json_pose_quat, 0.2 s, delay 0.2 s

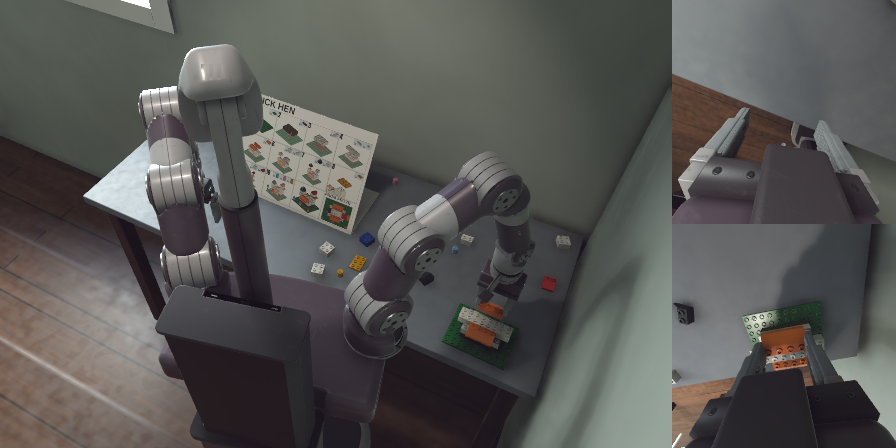R 285 -441 103, 0 0 -100, -27 -96 0, 56. L 392 359 100, 0 0 -100, 0 -100 0, 94. Base. Camera -538 -251 1252, 64 15 -75, 24 -97 0
{"right": {"position": [0.285, -0.441, 0.103], "rotation": [0.002, 0.991, -0.135, 0.000], "gripper": 0.056}, "left": {"position": [0.392, 0.359, 0.100], "rotation": [0.000, 1.000, 0.000, -0.001], "gripper": 0.094}, "base": [0.000, 0.000, 0.000]}

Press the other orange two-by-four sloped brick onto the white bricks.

{"right": {"position": [0.283, -0.440, 0.084], "gripper": 0.046}, "left": {"position": [0.393, 0.359, 0.100], "rotation": [0.000, 1.000, 0.000, 0.000]}, "base": [0.000, 0.000, -0.001]}
